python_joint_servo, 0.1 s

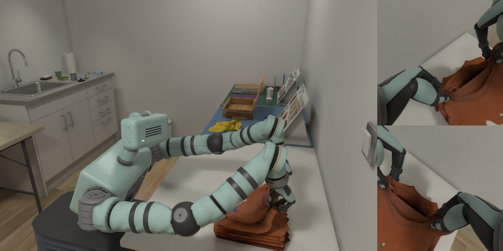R joints 118 34 -34 50 116 -137 94, 702 -79 136, -40 22 -89, 91 0 -41, 1, tips 12 26 106, 18 39 104, 4 41 105. L joints 121 31 -38 46 116 -132 92, 701 50 136, -41 -23 -89, -91 0 42, 0, tips 12 -28 105, 18 -42 105, 3 -40 106. Torso joints 46. Base. Camera 662 -855 690, -26 90 -35, 96 27 -3
right.servo_j([2.052, 0.585, -0.591, 0.870, 2.033, -2.390, 1.647])
right.gripper.move(0.001)
right.move_thumb(0.012, 0.026, 0.106)
right.move_index(0.018, 0.039, 0.104)
right.move_middle(0.004, 0.041, 0.105)
left.servo_j([2.105, 0.540, -0.672, 0.805, 2.025, -2.301, 1.614])
left.gripper.move(0.000)
left.move_thumb(0.012, -0.028, 0.105)
left.move_index(0.018, -0.042, 0.105)
left.move_middle(0.003, -0.040, 0.106)
torso.move(0.046)
base.move(0.000, 0.000, 0.000)

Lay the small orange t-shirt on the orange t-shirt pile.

right.servo_j([2.050, 0.566, -0.587, 0.827, 1.996, -2.367, 1.604])
right.gripper.move(0.000)
right.move_thumb(0.017, 0.061, 0.089)
right.move_index(0.014, 0.020, 0.094)
right.move_middle(0.004, 0.029, 0.099)
left.servo_j([2.101, 0.523, -0.672, 0.770, 1.993, -2.280, 1.574])
left.move_thumb(0.017, -0.062, 0.089)
left.move_index(0.016, -0.022, 0.094)
left.move_middle(0.004, -0.028, 0.099)
